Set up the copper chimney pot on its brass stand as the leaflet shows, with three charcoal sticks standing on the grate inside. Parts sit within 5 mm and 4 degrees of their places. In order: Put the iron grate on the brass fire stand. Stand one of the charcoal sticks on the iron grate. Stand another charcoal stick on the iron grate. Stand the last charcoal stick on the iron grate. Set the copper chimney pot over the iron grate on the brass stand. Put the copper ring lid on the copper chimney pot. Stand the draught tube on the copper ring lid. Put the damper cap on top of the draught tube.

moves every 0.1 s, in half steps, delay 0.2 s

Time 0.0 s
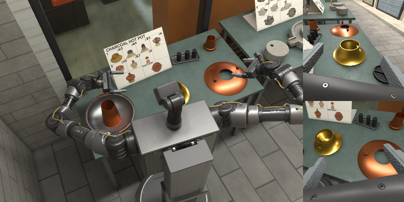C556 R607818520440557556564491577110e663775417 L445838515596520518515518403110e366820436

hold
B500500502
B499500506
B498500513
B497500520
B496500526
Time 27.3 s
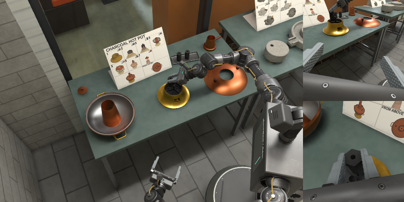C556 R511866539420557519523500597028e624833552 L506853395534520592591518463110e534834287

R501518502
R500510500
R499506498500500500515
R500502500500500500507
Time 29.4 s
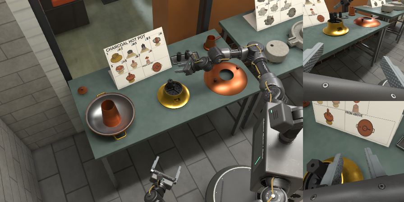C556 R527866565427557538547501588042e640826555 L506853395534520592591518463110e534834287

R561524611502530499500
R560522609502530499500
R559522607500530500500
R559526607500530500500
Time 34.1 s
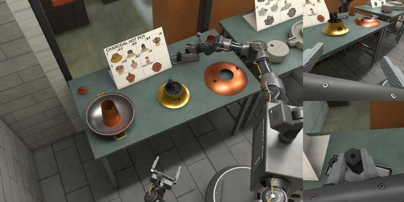C556 R545873617450557565579500561028e643824555 L506853395534520592591518463110e534835287

R479460400500468500500
R474468381500466500500
R471474376500466500500
R473480375500468500500
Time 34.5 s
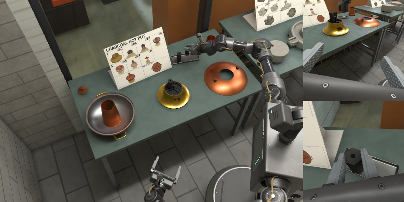C556 R543866604440556557569500572028e647820556 L506853395534520592591518463110e534835287

R473484375500472500500
R470486375500474500500
R468486376500476500500
R469486377500476500500
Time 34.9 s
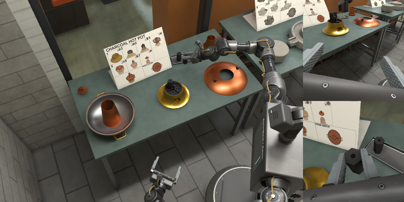C556 R537861577429556542550499586028e649819556 L506853395534520592591518463110e534835287

R467486378498478501500
R466488379498482501500e440520495
R464486381500484500500
R459484384502484499500
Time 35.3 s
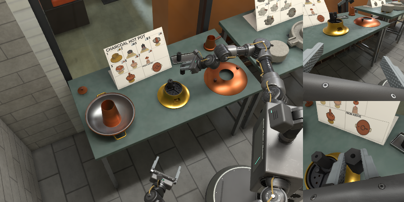C556 R531859555423556532538499593028e644821556 L506853395534520592591518463110e534835287

R453484390499486498500
R450490418499490498500
R452500450500492500500
R462522481500494500500
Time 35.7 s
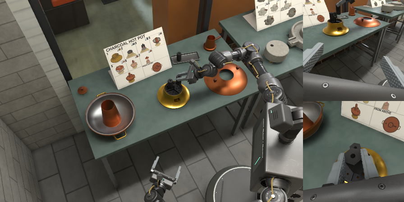C556 R522855530420556522527500596028e622827553 L506853395534520592591518463110e534835287

R478544502500494500500
R493552507
R500548504
R501528502
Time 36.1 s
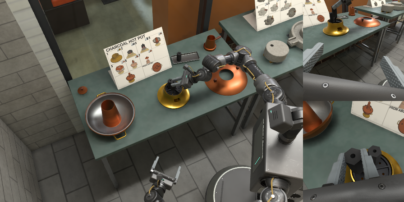C556 R515861526420557519523499597028e620832551 L506853395534520592591518463110e534835287

R500510500
R500500500
hold
hold
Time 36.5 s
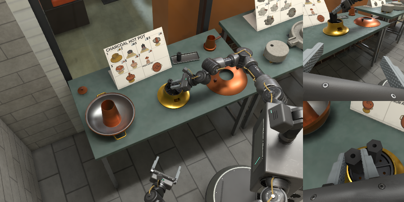C556 R515866526420556519522499597028e621834551 L506853395534520592591518463110e534835287

hold
R502514499
R503528501500502500500
R503530501
R500518500
R502510499
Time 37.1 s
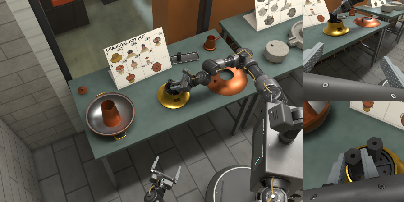C556 R515870526420556519523499597028e623836551 L506853395534520592591518463110e534835287

R502504499500500500514
R500502500500500500507
hold
hold
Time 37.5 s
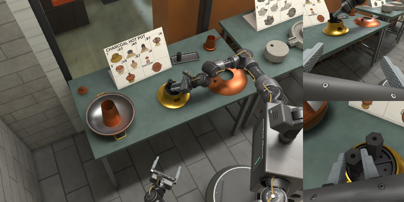C556 R515871526420556520523499597028e623836551 L506853395534520592591518463110e534835287

hold
hold
R506478498
R512458500
R516446506
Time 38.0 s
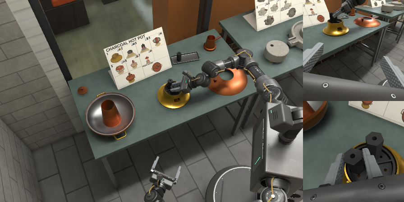C556 R515872526420556519523500597035e623837551 L506853395534520592591518463110e534835287

R519452519
R522470550
R524494582501500502507
R527512606
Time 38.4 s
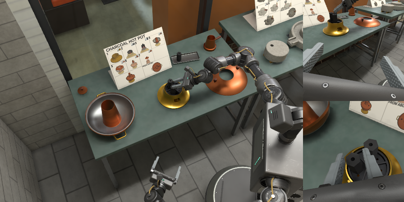C556 R518862529420556519523500597035e626830553 L506853395534520592591518463110e534835287

R528518610
R528522610500502500500
R528524610
R528524610499504503500
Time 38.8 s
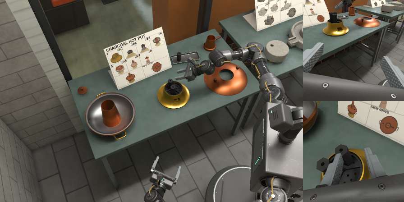C556 R524864549419556520523499597042e641825555 L506853395534520592591518463110e534835287

R529524612
R531524611500504500500
R531522611500504500500
R529522609500504500500
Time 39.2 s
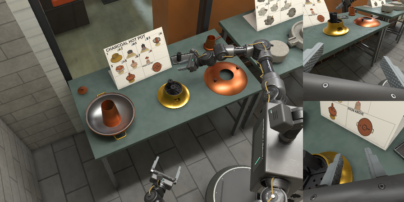C556 R529869572419555521525500597042e648822555 L506853395534520592591518463110e534835287

R529520612500504500500
R527522609500504500500
R523524604500504500500
R511528581500504500500
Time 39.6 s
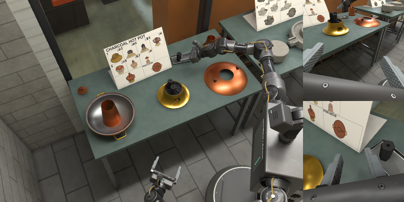C556 R535873594420556523528500596042e648823555 L506853395534520592591518463110e534835287

R501526557
R495518525
R496506509502502499500
hold
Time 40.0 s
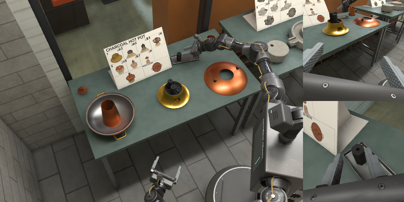C556 R537878608420556524529500596042e643827555 L506853395534520592591518463110e534835287

hold
hold
R486516504500502500500
R472530508
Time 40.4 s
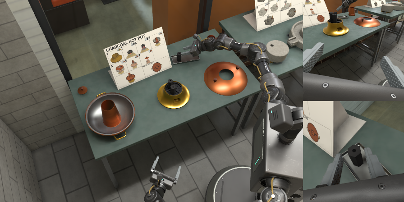C556 R537879610421556525530500595042e642828555 L506853395534520592591518463110e534835287

R466540510
R469538510
R478528507
R488516503
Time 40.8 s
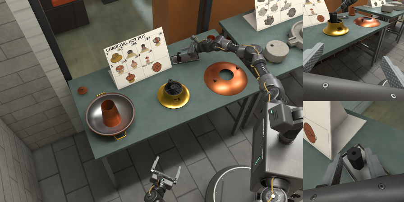C556 R532885611421556525530500595042e633834553 L506853395534520592591518463110e534835287

hold
hold
hold
R500500500500500500460
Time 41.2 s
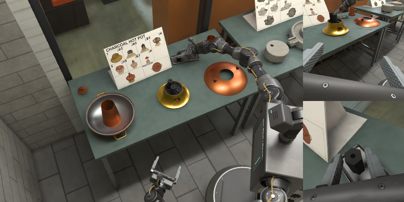C556 R530888612421556525530500595042e630835553 L506853395534520592591518463110e534835287

R500500500498500501460
R500500500498500501460
R500498500500500500466
hold
hold
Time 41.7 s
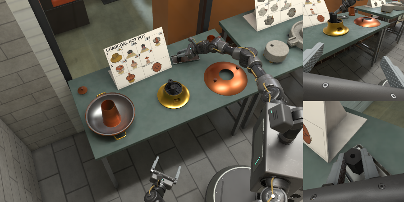C556 R529888612421556525531500595028e630835553 L506853395534520592591518463110e534835287

R500490500
R500474500
R500456500
R502442499
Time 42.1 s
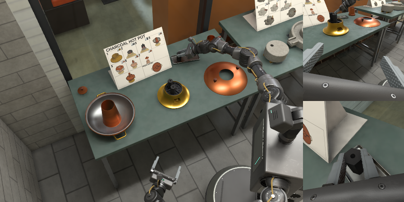C556 R529886612421556525531500595028e630834553 L506853395534520592591518463110e534835287

R500440500
R501448502
R500466500
R500482500
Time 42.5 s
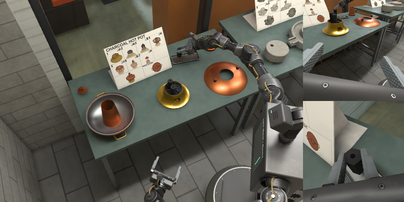C556 R530875612421556525531500595028e632829554 L506853395534520592591518463110e534835287

hold
hold
hold
R500486481
R500474460500498500500e532480506
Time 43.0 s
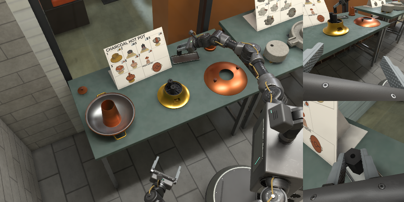C556 R529873612421556525531500595028e633828554 L506853395534520592591518463110e534835287

R500468426500494500500
R500472400500492500500
R498480385500492500500
R496482382
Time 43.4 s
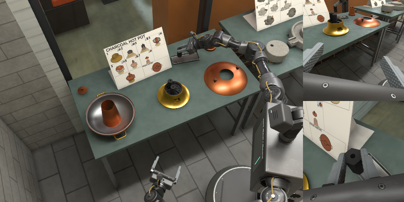C556 R529868599420556524528500596028e641824555 L506853395534520592591518463110e534835287

R493482381498494501500
R493482381
R492480387500496500500
R490480383
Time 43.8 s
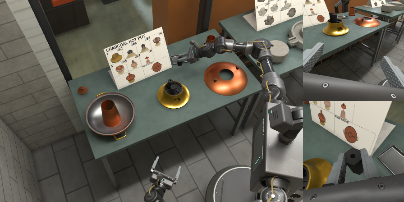C556 R528864576419556521525500597028e647821556 L506853395534520592591518463110e534835287

R486480385
R486478385499498498500
R486480388
R485488398500498500500
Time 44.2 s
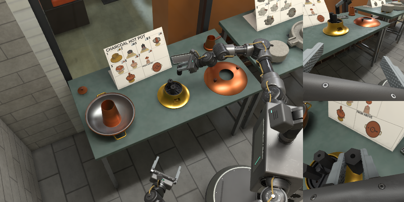C556 R526860552419556520524500597028e643822556 L506853395534520592591518463110e534835287

R488506425
R494524454
R499538479
R500540493e503508498
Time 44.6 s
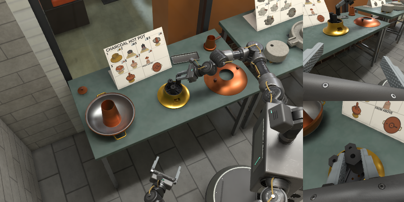C556 R524860536419556519523500597028e635827555 L506853395534520592591518463110e534835287

R500526500
R500510500
hold
hold
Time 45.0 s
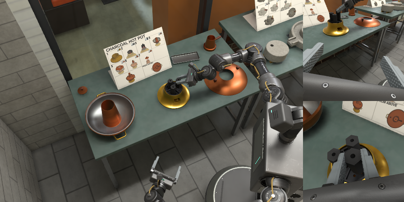C556 R524866536419556519523500597028e635828555 L506853395534520592591518463110e534834287

hold
R500514500
R500528500
R500530500
R500520500
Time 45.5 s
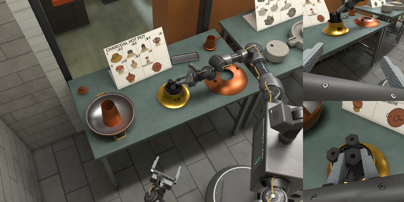C556 R524868536419556519523500597028e635828554 L506853395534520592591518463110e534834287

R500510500
R500504500498502501514
R500502500500500500507
R500502500499500498500
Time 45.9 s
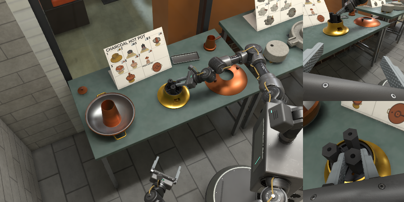C556 R523872536419556519524500597032e636830554 L506853395534520592591518463110e534834287

hold
R500498500
hold
hold
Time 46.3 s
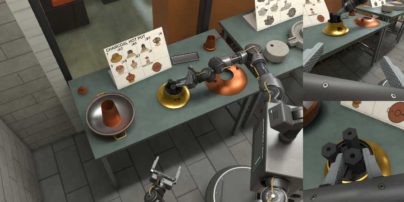C556 R523872536420556519524501597035e636830554 L506853395534520592591518463110e534834287

hold
R506478498
R512452497
R518426491500498496500
R522418486499494491485
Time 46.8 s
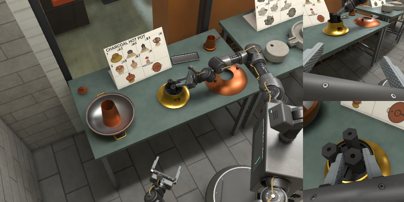C556 R524869536420556519524501597035e636828555 L506853395534520592591518463110e534834287

R520424487500494488500
R515440490500496488500
R508466495
R503486498498498497500
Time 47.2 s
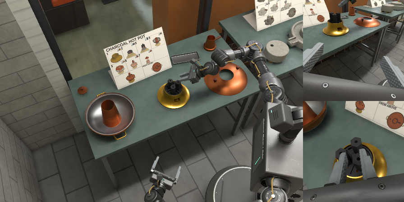C556 R528854533422560516520500598020e632822555 L506853395534520592591518463110e534834287

hold
hold
hold
hold
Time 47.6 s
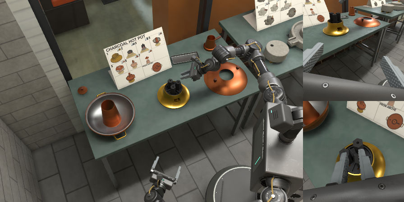C556 R529851533423562515519500598020e632821555 L506853395534520592591518463110e534834287

hold
B502500500
B510500502
B520500502
B531500499
B541499495
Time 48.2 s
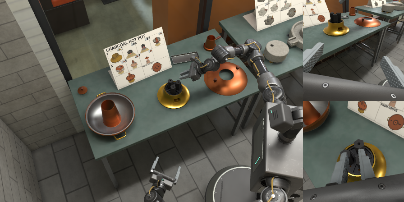C556 R526851532423562514518500598020e628821555 L505852394532520592591519464110e533834286

B549499496
B556499499
B561498502
B566498504
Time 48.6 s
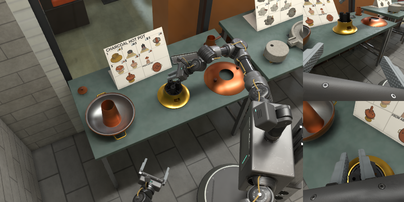C556 R503851532423562512515500599020e601821559 L485852394530520593592518466110e514834287

B567498507
B567498509
B565498510
B563499512
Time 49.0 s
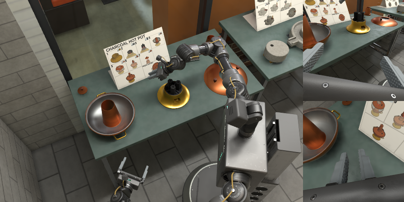C556 R472851535423563510513500599020e570821564 L457853397528520594593518468110e488834290

B556499512
B550499511
B541499509
B531499508
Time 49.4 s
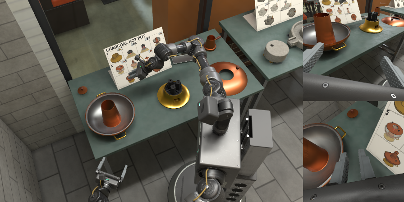C556 R443851536422563508511500599020e541821567 L431853397526520594594518471110e467834291

B521499506
B511499505
hold
hold
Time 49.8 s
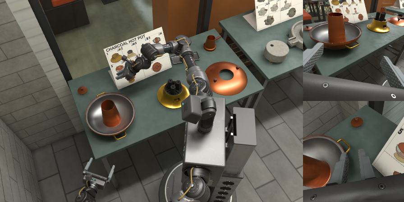C556 R428851535422563507509500600020e528821568 L420853396524520595594518472110e459834291

hold
L500500500
hold
hold
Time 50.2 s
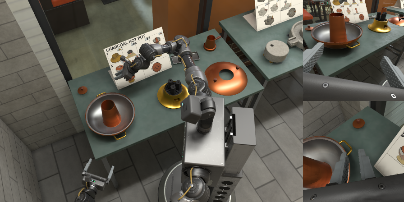C556 R428851535422562507509500600020e528821568 L420853396524520595594518473110e459834291

hold
R493502497497496495500 L507500507494494499460 B500500500
R483504496492490488500 L513504513489486498460
R471508495490482480500 L521506522482478495460
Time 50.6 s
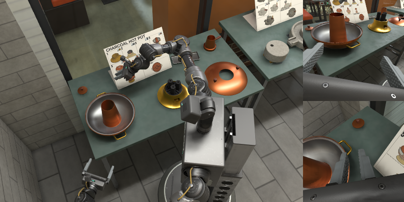C556 R428851535422563506509500600020e527821568 L420853396524520595595518473110e459835290

R464510492488478477500 L526508526479472492460
R457516492485474476500e440498481 L528508529476468492460
R455520493485474476500e440484481 L527512528476468489460
R452528495485472476500e436476477 L525512529478468488463
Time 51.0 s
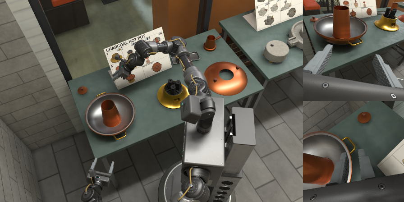C556 R423853534430571494498506600020e521822566 L424854400512530595598513484071e462835288

R451534498486472478500e428474472 L524510530480468484500
R451548501487470480500e424476466 L524510530482468483500
R454560506487470480500e419476455 L524514530482466483500
R457576506486470483500e411480445 L521514529484468482500
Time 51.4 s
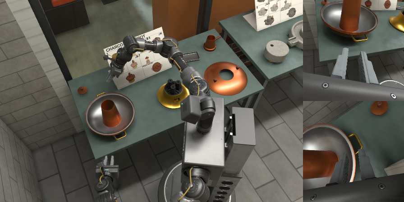C556 R413858532446580474481519596020e508818562 L429856406494544590600503505020e461834288

R461584506488472484500e402482428 L520514528485468481500
R468574502492478491500e415490431 L518514529489468479500
R476554496495486496500e436500444 L519514530489466479500
R490532495499494498500 L518514529490466478500
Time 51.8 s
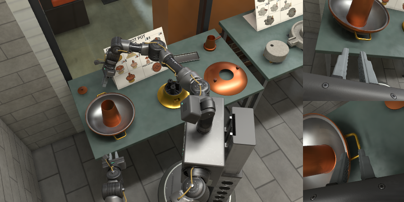C556 R404875533466582455463533587020e486813547 L434859412480556580595491531020e453831297

L519514530492466477500
L517516530495466477500
L514516529495466477500
L511518529498466478500
